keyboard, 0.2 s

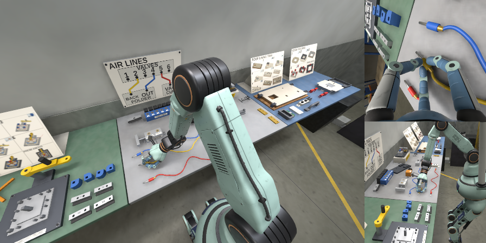R -197 657 282, -68 70 -21, 67 71 22, 11, tips 0 -15 146, 14 3 146, -11 1 145. Base. Head -25 48. Camera 1521, 0 74 67, 100 0 0

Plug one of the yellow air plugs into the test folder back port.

> r13 x11 thumb 0 -6 1 index -3 -4 -2 middle 2 -1 -1
